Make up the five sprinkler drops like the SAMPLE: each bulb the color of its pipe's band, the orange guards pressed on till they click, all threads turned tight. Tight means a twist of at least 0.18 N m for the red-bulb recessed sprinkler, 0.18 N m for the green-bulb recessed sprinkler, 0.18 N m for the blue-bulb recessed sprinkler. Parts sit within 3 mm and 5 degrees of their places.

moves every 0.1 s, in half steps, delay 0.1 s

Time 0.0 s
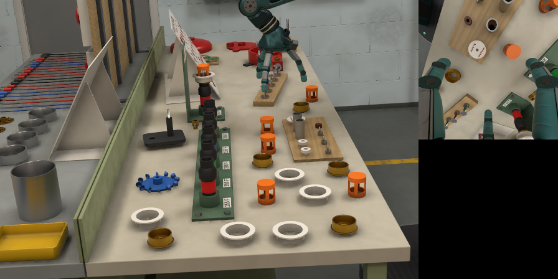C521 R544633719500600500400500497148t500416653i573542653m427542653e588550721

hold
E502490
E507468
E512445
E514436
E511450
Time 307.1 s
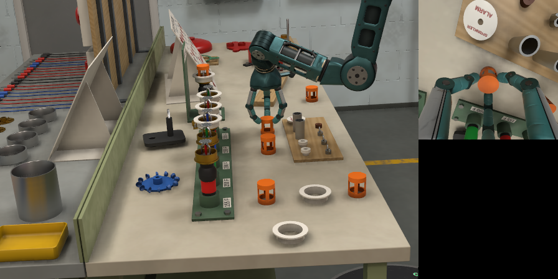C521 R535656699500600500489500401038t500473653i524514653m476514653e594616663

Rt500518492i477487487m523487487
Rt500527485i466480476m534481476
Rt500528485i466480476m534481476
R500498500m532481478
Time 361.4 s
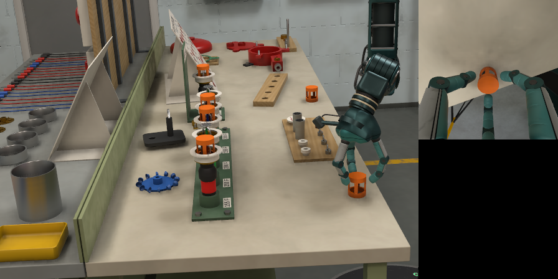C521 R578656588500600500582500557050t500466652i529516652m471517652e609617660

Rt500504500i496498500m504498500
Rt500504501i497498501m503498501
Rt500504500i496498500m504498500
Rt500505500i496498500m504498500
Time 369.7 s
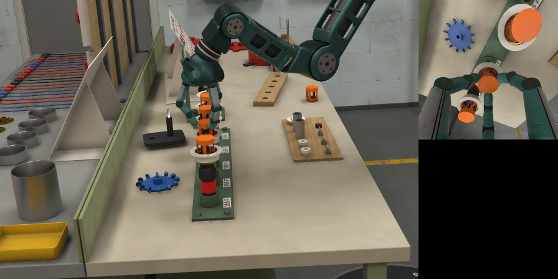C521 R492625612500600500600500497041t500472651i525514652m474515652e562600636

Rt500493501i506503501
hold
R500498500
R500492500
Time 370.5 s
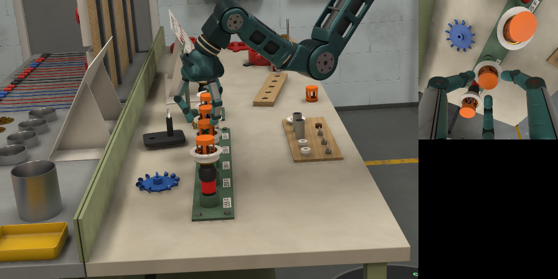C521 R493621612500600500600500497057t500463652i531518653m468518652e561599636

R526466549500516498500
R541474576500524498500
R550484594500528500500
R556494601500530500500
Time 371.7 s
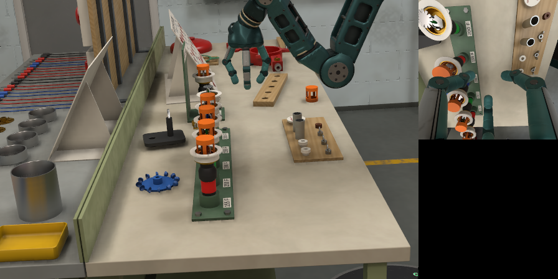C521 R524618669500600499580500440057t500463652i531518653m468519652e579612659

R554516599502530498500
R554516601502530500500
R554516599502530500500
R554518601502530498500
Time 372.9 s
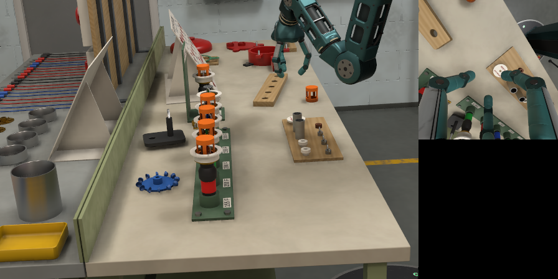C521 R558630732500600499525499403057t500463652i531518653m468519652e595614676

R550524598502530498500
R552526598502530498500
R552530598502530500500
R550532598502530500500
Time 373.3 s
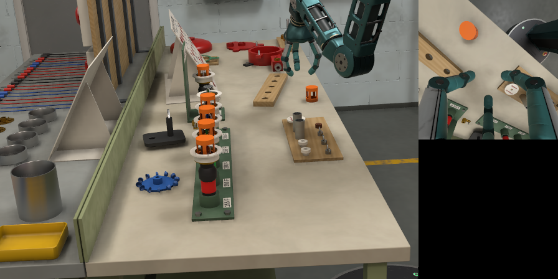C521 R568635750500600499506499400057t500463652i531518653m468519652e595613683

R546532592504526498500
R540532580504524498500
R529528561502518500500
R518522539502512500500
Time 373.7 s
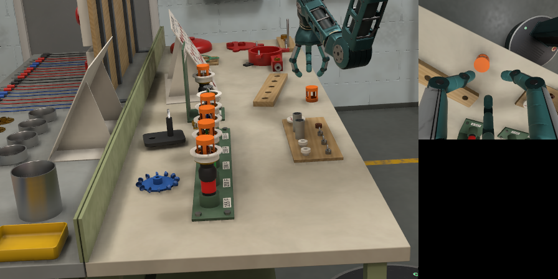C521 R577642768500600499487499401057t500463652i531518653m468519652e596609692

R507516520
R502510508
R500506504
hold
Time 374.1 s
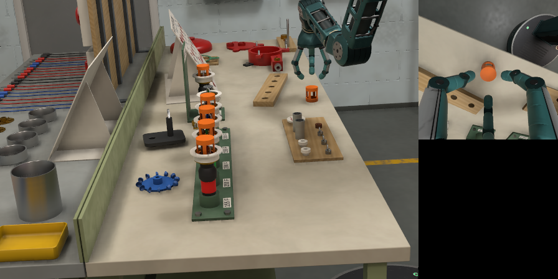C521 R579645772500600500484500401057t500463652i531518653m468519652e596608695

hold
R500500500500502500500
hold
R498498498500500500500
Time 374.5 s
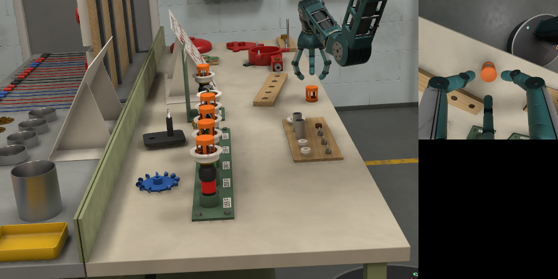C521 R579646772500600500483500401057t500463652i531518653m468519652e596608695

hold
R500500500
hold
R500512500t500504500i497498500m503498501
R500532498
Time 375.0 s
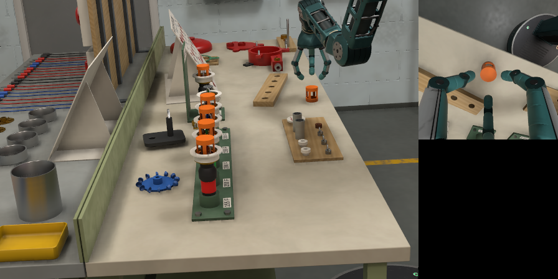C521 R579646772500600500483500401057t500463652i531518653m468519652e596608695

R500546498t500501500i499500500m501500500
R500548500t500506499i492495498m507496498
R500538500t500501500i499500500m501499500
hold
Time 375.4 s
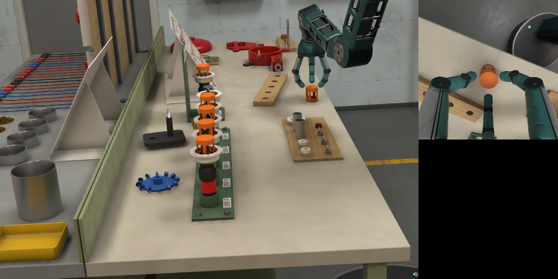C521 R579655772500600500483500401046t500468652i527515652m472516652e597609693

R500504500
hold
Rt500499500
Rt500504500i496498500m505497500
hold
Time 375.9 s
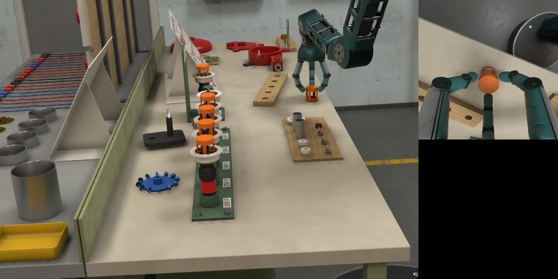C521 R579656772500600500483500401048t500468652i528516652m472516653e597609693

Rt500505500i496497500
Rt500504500i496497500m505497500
Rt500504500i496497500m505497500
Rt500504498i494496497m507496497
Rt500515493i480489489m520489489
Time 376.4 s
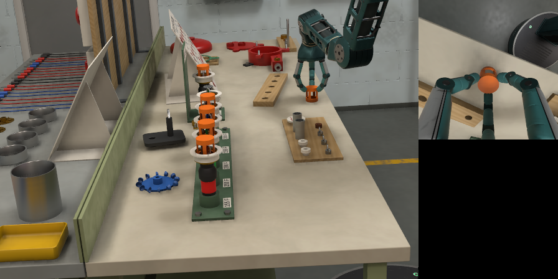C521 R579656772500600500483500401038t500473653i524514653m477513653e597609693

Rt500525487i469482480m531482479
R500498500t500528486i466481478m533481477
R500496500
R500492500
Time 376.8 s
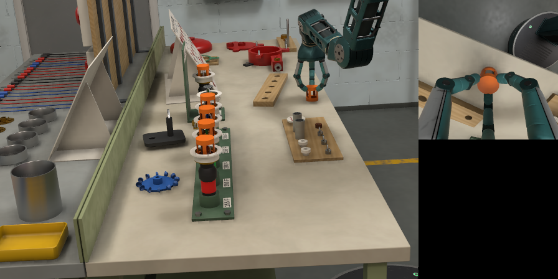C521 R579656772500600500483500401034t500474651i522513651m479512651e597609693

R500486500
R492476494500498500500
R481464483500494500500
R463454466500490500500
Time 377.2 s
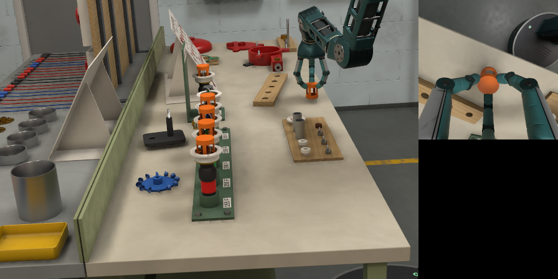C521 R578653772500600500484500401034t500474651i522513651m479512651e597609693

R444446447500484500500
R431444437500480500500
R427448431498478500500
R425450431498476500500
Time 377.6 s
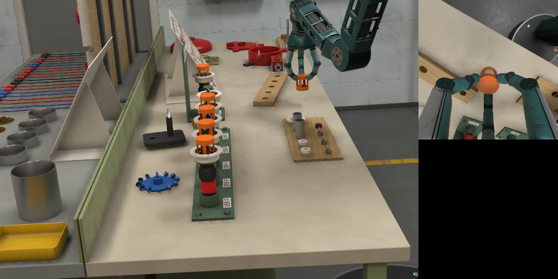C521 R566641760500600501496501400034t500474651i522513651m479512651e592610688

R425454431498476500500
R423456430498478500500
R421456428498478500500
R421458428498476500500
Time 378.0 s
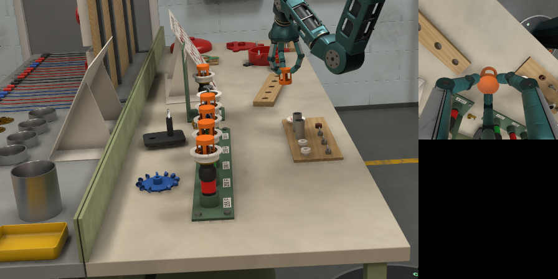C521 R552632747500600501511501401034t500474651i522513651m479512651e588610685

R423460428498476500500
R423460428498476500500
R421460428498476502500
R421464428498476502500t500527486i468480479m531481479
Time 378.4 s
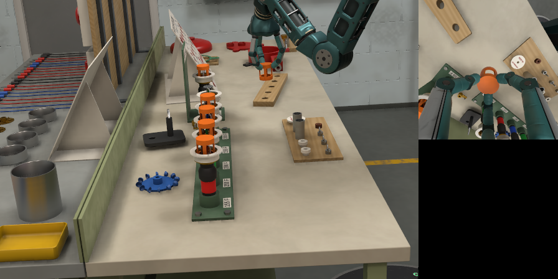C521 R536623732501600500528500404034t500474651i522513651m479512651e579608683

R421464428500478500500i468480479m531481479
R421466428500478500500i468480479m531481479
R421468426498476500500i468480479m531481479
R421470426498476500500i468480479m531481479
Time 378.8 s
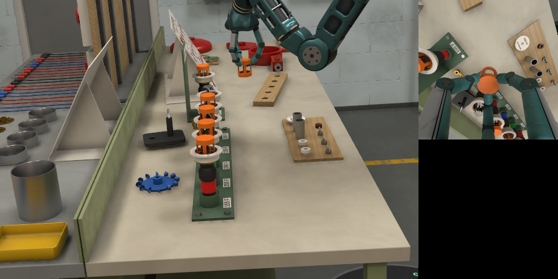C521 R517615715500600501546500411034t500474651i522513651m479512651e565603678

R421472426498476502500i468480479m531481479
R425478431500476502500i468480479m531481479
R433488439500480500500i468480479m531481479
R450496452500486500500i468480479m531481479
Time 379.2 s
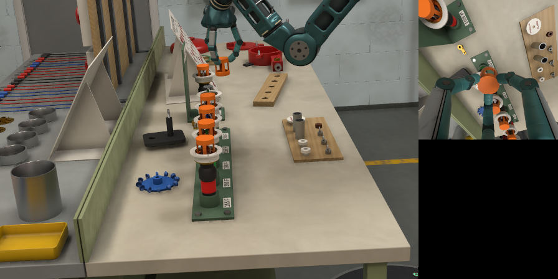C521 R500610700501600501561500421034t500474651i522513651m479512651e555597672

R469504471498490502500i468480479m531481479
R485508485i468480479m531481479
R494508496500498502500i468480479m531481479
R498504500i468480479m531481479
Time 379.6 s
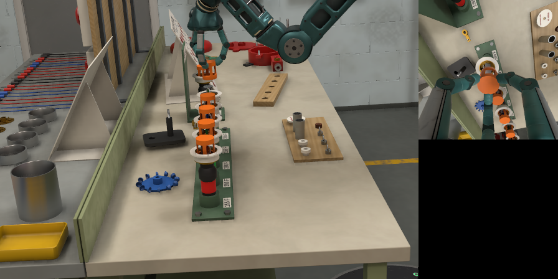C521 R494611694500600500566500424034t500474651i522513651m479512651e554597670

Ri468479479m531481479
Ri468479479m531481479
Ri468479479m531481479
Ri468479479m531481479
Ri469479479m531481479
Ri469479479m531481479
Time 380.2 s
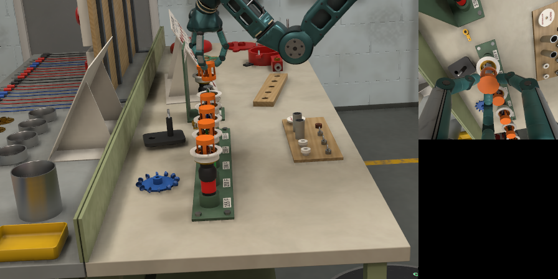C521 R494611694500600500566500425034t500474651i522513651m479512651e554597670

Ri469479479m531481479
Ri469479479m531481479
R500510498502500502500i469479479m531481479
R500526498504500504500i469479478m531481479
R500538498506500504500i469479478m531481479
R500536498i469479479m531481480
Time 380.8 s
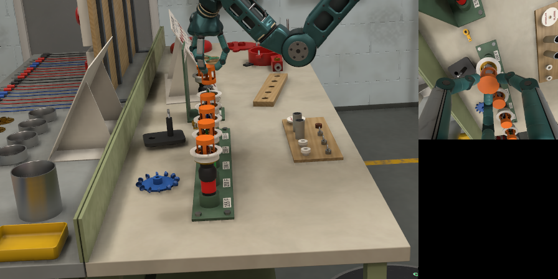C521 R494616694498600503566503425034t500474651i522513651m479512651e558600669

R500534498i469479479m531481480
R500534500500500502500i469479479m531481480
R500532500i469479478m531481479
R500532500i469479478m531481479
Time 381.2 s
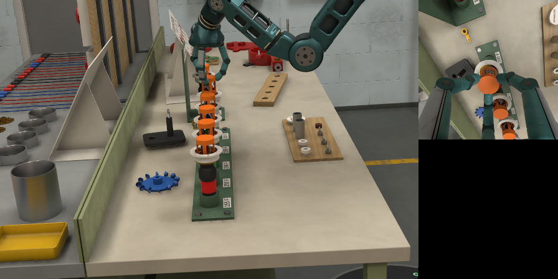C521 R494623694497600503566504425034t500474651i522513651m479512651e561602668

R500524500i469479479m531481480
Ri469479479m531481480
Ri469479479m531481480
R500500500i469479479m531481480
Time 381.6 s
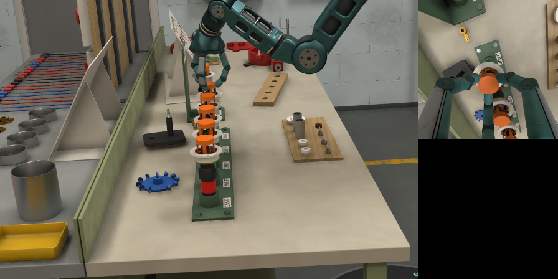C521 R494626694497600503566505425034t500474651i522513651m479512651e563603668

Ri469479478m531481479
R500504500i469479479m531481480
R500512500i469478479m531481480
R502518500i469478479m531481480
R500524500i469478479m531481480
R500528500i469478479m531481480
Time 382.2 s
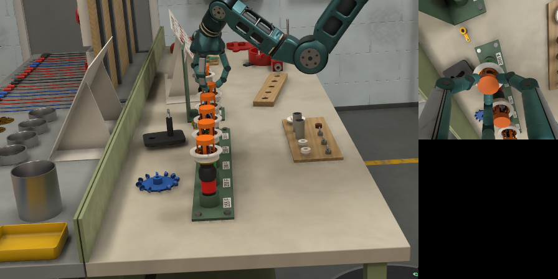C521 R494626694496600503566505425033t500474651i522513651m479512651e563603668

R500528500t500527486i469478479m530481480
R502528500m532482478
hold
R502524500
R502514500
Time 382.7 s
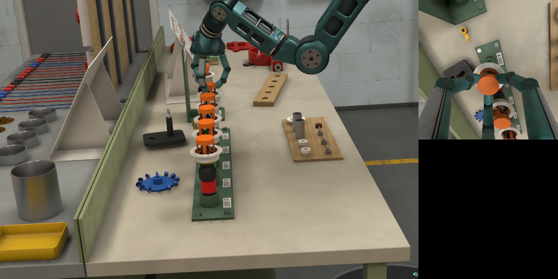C521 R494627694495600504566506425033t500474651i522513651m479512650e563604668

R502506500
R500500500
R502496500
R502492500
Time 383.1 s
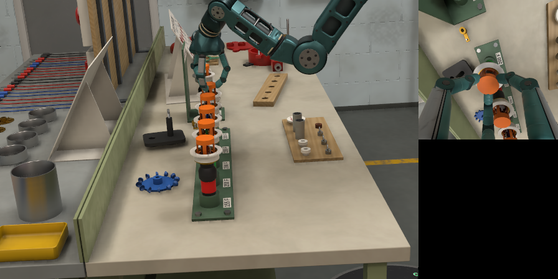C521 R494626694497600503566504425033t500474651i522513651m479512651e563603668

R502490500
hold
hold
Rt500514494i482490491m518490491
Rt500499500i499500500m501500500
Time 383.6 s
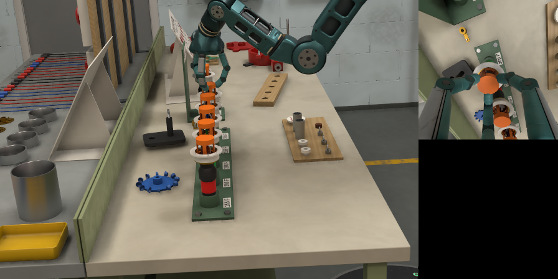C521 R494626694497600503566504425034t500474651i522513652m479512651e563603668

R502492500500500500500i501500500m499500500
Rt500499500i501501500
Rt500499499i501501499m499500499
Rt500498499i501501499m499501499
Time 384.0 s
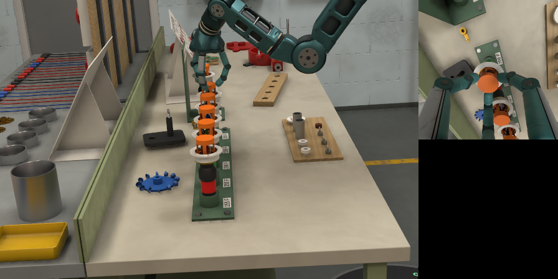C521 R494625694497600503566504425039t500471652i524514652m476514652e562603668

Rt500491500i507504500m491505500
Rt500485501i512507501m485509500
Rt500482501i516509501m483510501
Rt500481501i517510501m483510501
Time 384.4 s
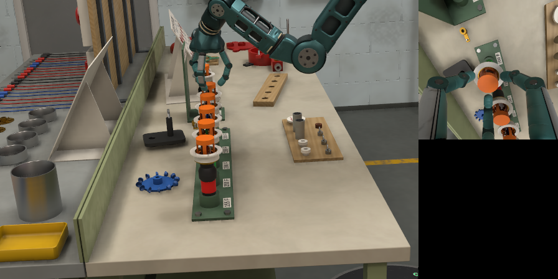C521 R494625694497600503566504425066t500457652i535520652m464521652e562603668

Rt500484500i516509500m486508500
Rt500490500
Rm495503500
hold
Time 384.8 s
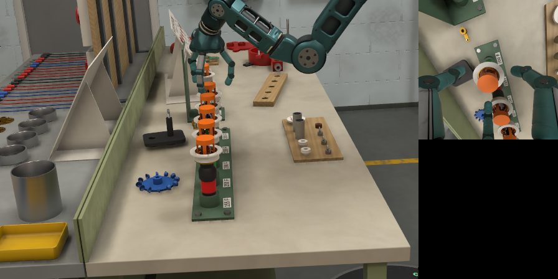C521 R494625694497600503566504425098t500442652i549529653m451528652e562603668

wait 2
R500498500
R500492500
R500484500
R500478500
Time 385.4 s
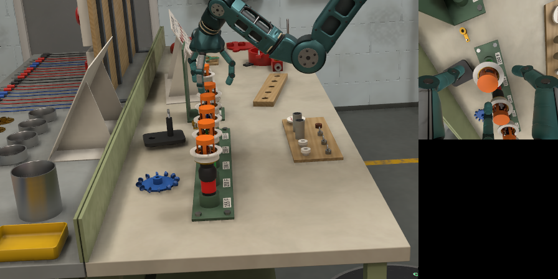C521 R494624694497600503566504425099t500442652i550529652m450529653e562603668

R506470498500496500500
R520460493498490498500
R535452490496486496500
R539446488496484496500
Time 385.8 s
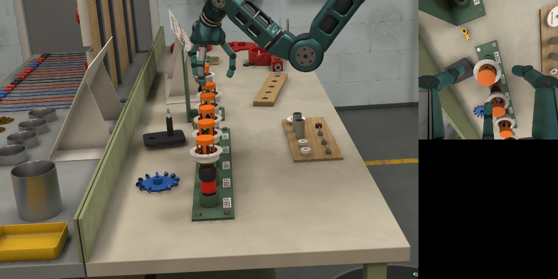C521 R497617693498600502569503428099t500442652i550529652m450529653e560602669

R532452491498486496500
R522468495498490496500
R512484497
R506492498498498498500
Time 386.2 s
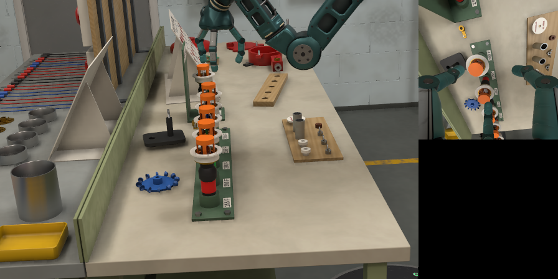C521 R503609691499600501575501434099t500442652i550529652m450529653e559601670

hold
hold
R500500500
hold
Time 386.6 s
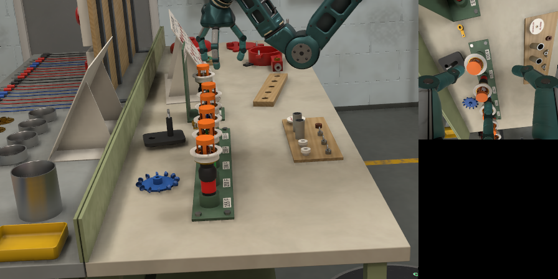C521 R503608691500600500576500434099t500442652i550529652m450529653e559600670

hold
hold
hold
hold
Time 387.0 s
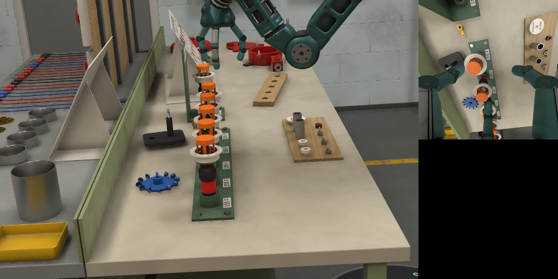C521 R503608691500600500575500434099t500442652i550529652m450529653e558600670

hold
hold
hold
hold
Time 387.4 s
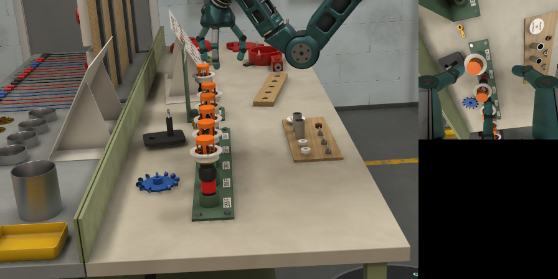C521 R503608691500600500575500434099t500442652i550529652m450529653e558600670

done
